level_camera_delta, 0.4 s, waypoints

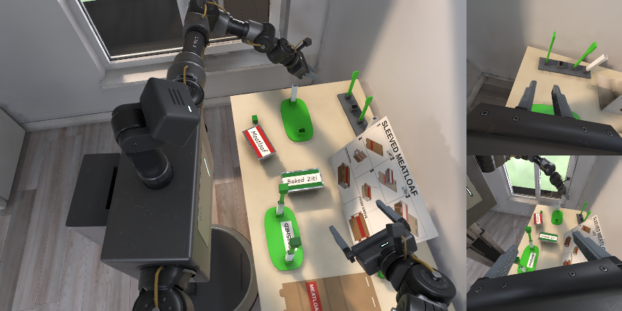R 238 720 234, -24 52 82, 88 -23 41, 110. L 265 989 938, 72 69 9, 14 -2 -99, 32. Camera 1183, -6 87 49, 100 6 0

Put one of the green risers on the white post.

R499500500 L637504513498495500500
